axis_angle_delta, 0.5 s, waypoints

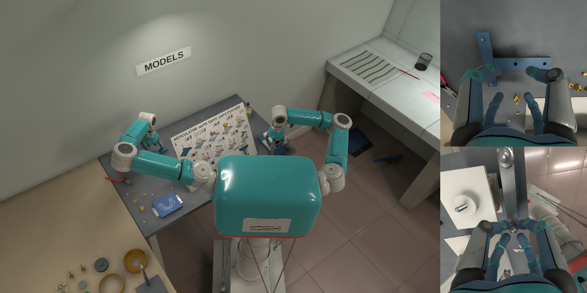R 374 -83 97, 0 -1 -100, -95 32 0, 21, tips 0 -17 123, 17 0 123, 0 17 123, -17 0 123. L 348 536 71, 0 0 -100, 98 -18 0, 58, tips 0 36 123, 36 0 123, 0 -36 124, -36 0 123. Base. Camera -805 197 1474, 64 0 -77, 1 -100 2

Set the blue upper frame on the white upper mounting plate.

right position: 0.1 0.1 -0.4; rotation: 0.01 0.01 1.00 64.8; gripper: 2.0; thumb: 0.0 0.1 0.0; index: 0.0 0.0 0.0; middle: 0.0 0.0 0.0; ring: 0.0 0.0 0.0
left position: 0.0 -0.1 0.0; rotation: -0.01 -0.04 1.00 0.5; gripper: 5.8; thumb: 0.0 0.1 0.0; index: 0.0 0.0 0.0; middle: 0.0 0.0 0.0; ring: 0.0 0.0 0.0
base: 0.0 0.0 0.1
